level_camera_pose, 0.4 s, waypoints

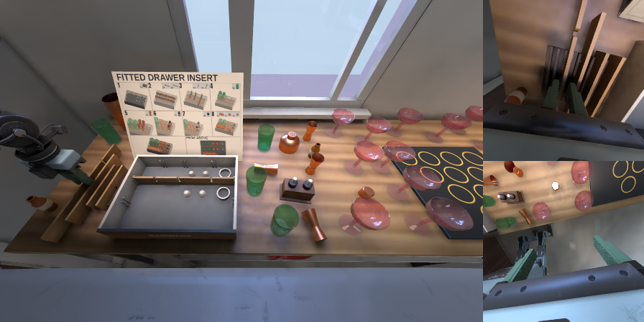R 413 119 87, 0 100 0, 100 0 0, 110. L -494 431 261, -1 100 -1, 100 1 -7, 19. Base. Head 0 52. Camera 493, 0 79 62, 100 0 0
R603530272500600500600500500110 L377608315499600499600501493019 B500500500 E500500

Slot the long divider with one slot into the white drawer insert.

L376612315499600500600501493019 B499500500
